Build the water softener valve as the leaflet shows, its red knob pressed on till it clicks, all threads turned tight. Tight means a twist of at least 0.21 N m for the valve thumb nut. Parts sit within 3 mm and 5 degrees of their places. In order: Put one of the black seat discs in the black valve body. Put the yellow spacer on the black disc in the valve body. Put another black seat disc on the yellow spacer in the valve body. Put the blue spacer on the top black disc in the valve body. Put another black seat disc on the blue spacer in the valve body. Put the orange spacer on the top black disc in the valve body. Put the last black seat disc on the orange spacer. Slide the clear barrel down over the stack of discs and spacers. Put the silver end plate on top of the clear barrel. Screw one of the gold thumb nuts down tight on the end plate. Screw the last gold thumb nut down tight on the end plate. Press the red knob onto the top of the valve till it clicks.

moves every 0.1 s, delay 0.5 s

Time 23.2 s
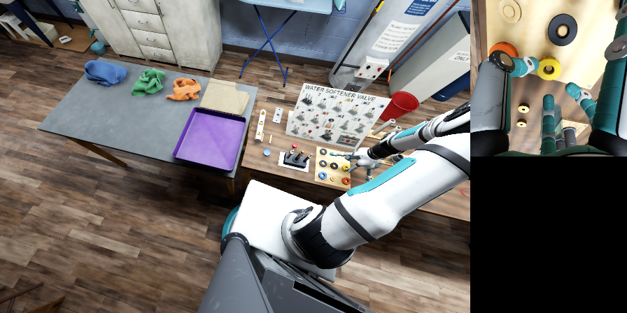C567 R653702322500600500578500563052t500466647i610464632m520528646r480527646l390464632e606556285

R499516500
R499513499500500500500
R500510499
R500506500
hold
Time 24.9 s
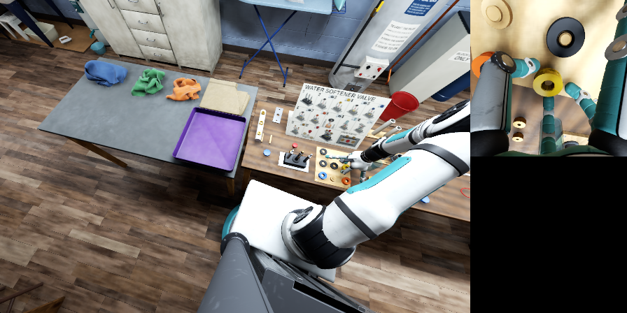C567 R653711322500600500578500563044t500471647i610464631m518525646r482525646l390464631e610563288

R495464500500494500500t500524485i494502505m487482488r514481487l506502505
R491454501500491500500t500524485i494502505m486482488r514480486l506502505
R481453502500489500500i494502504m486482488r515479486l506502504
R470457504500487500500i495502504l505502504
R460465506500487500500
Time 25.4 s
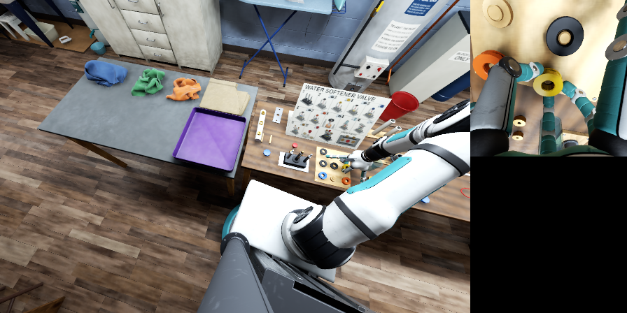C567 R653708322500600500577500564034t500477646i609464633m515520646r485521646l391464633e608559287

R453475508499488500500i495502503l505502503
R449484508499489501500i498501501l502501501
R447489508500490501500
R447492508500490501500i497501501l503501501
R447492508500490501500
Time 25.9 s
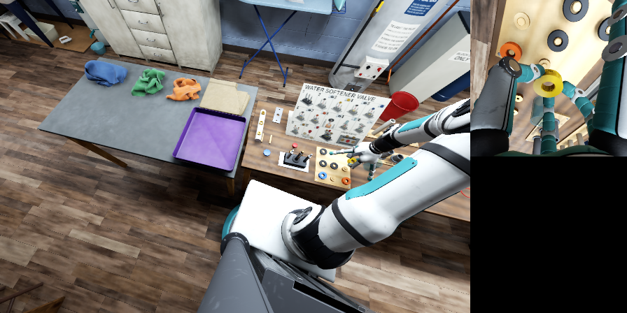C567 R643685324501600500563499577032t500478645i601467639m514520646r485521646l399467639e592543280

R447493508500490501500t500523486i495502503m485483488l505502503
R447493508501490501500i494502503l506502503
R449495508501490501500
R454497507500490500500
R466501504500492500500
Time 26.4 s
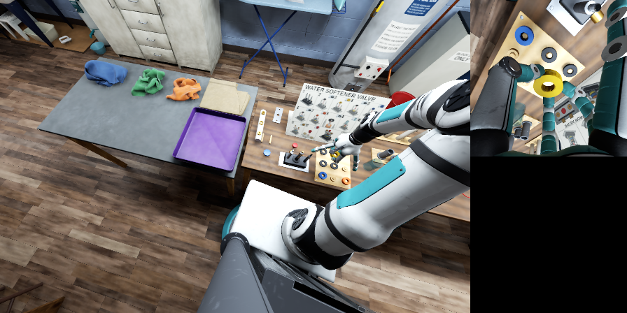C567 R615678329501600499546500589032t500478645i597469641m514520646r485521646l403469641e576535278

R479504502500495501500
R491504501
hold
hold
hold
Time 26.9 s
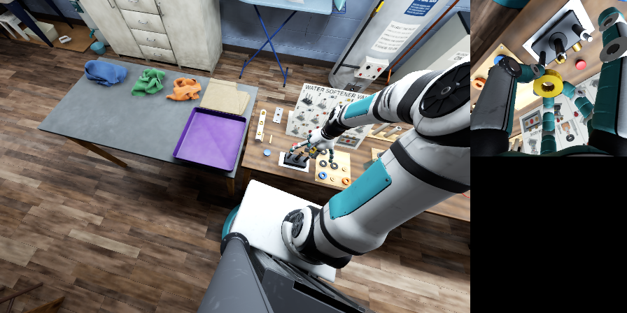C567 R588676334501600500529500596032t500478645i590471645m514520645r485521646l410471645e565532276

hold
hold
R501499498
hold
Ri499500500m485483488r516480485l501500500
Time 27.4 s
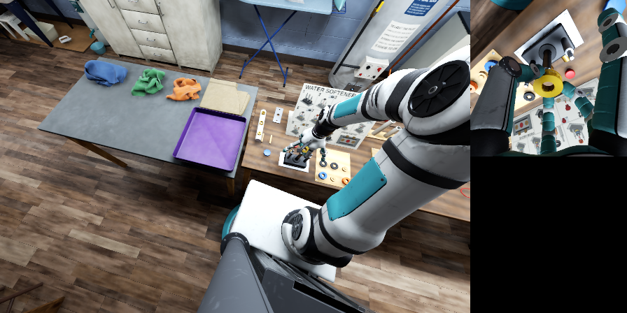C567 R584677335500600500526500597032t500478645i590471645m514520645r485521646l410471645e565533278

R501499499
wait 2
R500505497501499500500
R500510496
R500511497
R501510499
R500511499
R500512499
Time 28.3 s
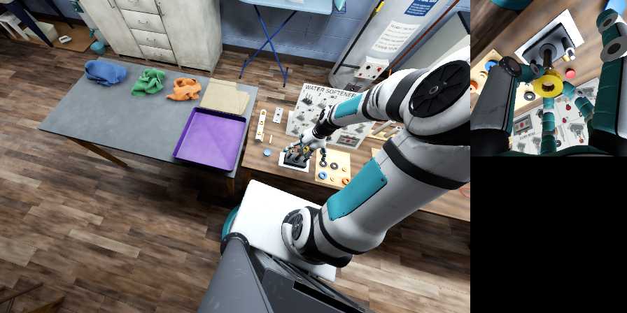C567 R584677335500600500526500597032t500478645i589471645m514520645r485521646l411471645e565533278

R500519499
R501527499
R501531498
R501531498
R500526499
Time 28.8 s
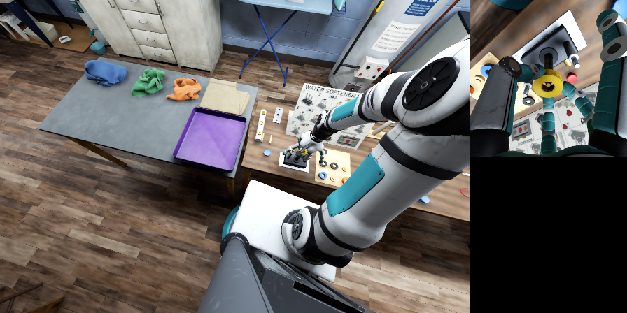C567 R584684334500600500525500597032t500478645i589471645m514520645r485521646l411471645e567535283

R500519499
R500510498t500522487m484484488r517480485
hold
hold
hold
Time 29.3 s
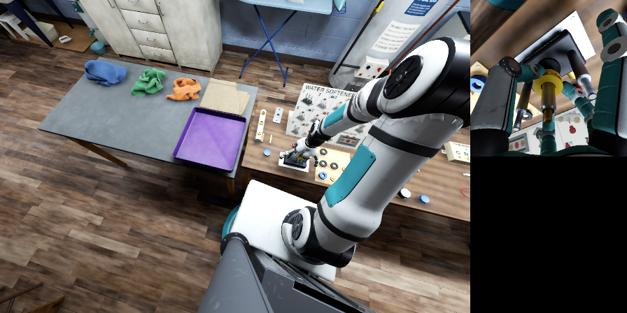C567 R584700334500600500525500597032t500478645i589471645m514520645r485521646l411471645e571544296

Rt500517491m488487492r513484490
Rt500506497m496496497r505494497
Rt500499500m500501500r500501500
hold
Rm500501500r500501500
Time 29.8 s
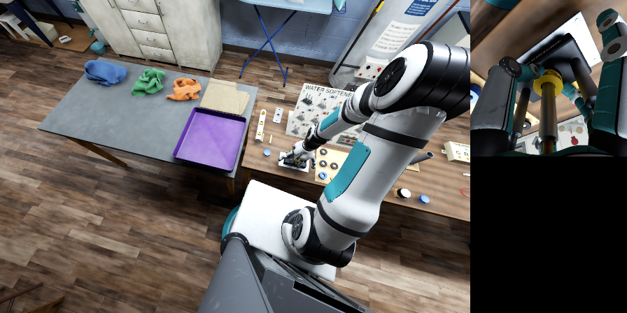C567 R584704334500600500525500597032t500477645i589471645m514520646r485521646l411471645e572546298

Rt500500499
R501498499t500497500i502499499m502502500r499502500l498499499
R501496499t500492500i509497495m504505500r496505499l491497495
R502489498t500490501i513496493m505506500r495506500l487496493
R505480497t500494501i517495490m504504500r497504500l483495490
R514469494i514496490l486496490
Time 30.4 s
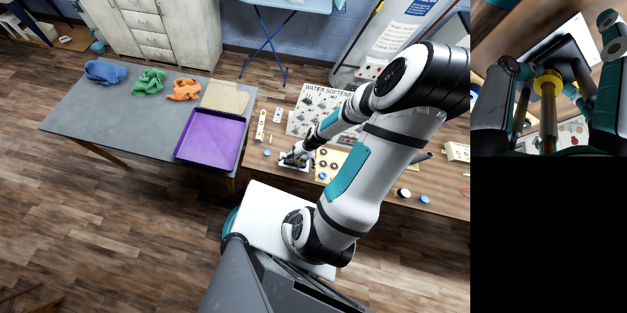C567 R584703334500600500525500597037t500475646i589471645m515522646r484523647l411471645e572546298

R524461490i511496492l489496492
R533459488i507498494l493498494
R539464488
R546477491i502499498l498499498
R552489493
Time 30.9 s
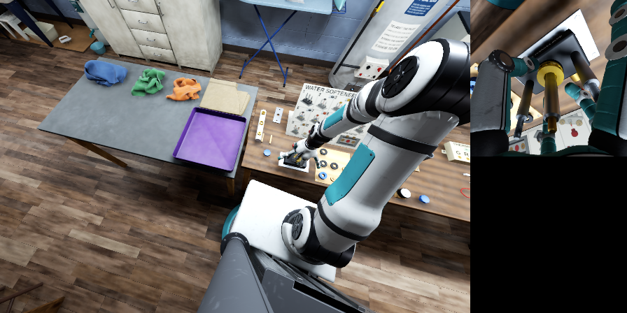C567 R587695333500600501525499597052t500466646i606466635m520527646r480528646l394466635e571541290

R555500496
R555507497
R552517497
R547526497
R536535497
